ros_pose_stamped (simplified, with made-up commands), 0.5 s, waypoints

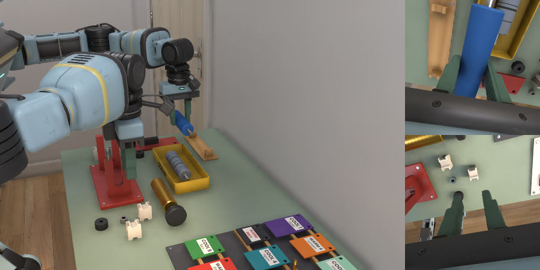R 485 -189 972, 0 0 -100, 27 -96 -1, 29. L 609 204 919, 1 0 -100, -96 -27 -1, 35. Base. Camera 564 -938 1381, 9 91 -41, 100 -10 0
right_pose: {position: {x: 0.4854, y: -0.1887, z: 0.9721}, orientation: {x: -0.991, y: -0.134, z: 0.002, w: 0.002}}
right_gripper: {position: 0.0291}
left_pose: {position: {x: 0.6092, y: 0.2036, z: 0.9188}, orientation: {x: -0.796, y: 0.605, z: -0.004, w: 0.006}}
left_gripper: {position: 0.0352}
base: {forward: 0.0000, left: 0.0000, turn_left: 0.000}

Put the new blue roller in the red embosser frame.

right_pose: {position: {x: 0.4854, y: -0.1889, z: 0.9719}, orientation: {x: -0.991, y: -0.134, z: 0.001, w: 0.002}}
left_pose: {position: {x: 0.4652, y: 0.0862, z: 0.9802}, orientation: {x: -0.796, y: 0.605, z: -0.003, w: 0.003}}
left_gripper: {position: 0.0292}
base: {forward: 0.0001, left: 0.0001, turn_left: 0.000}
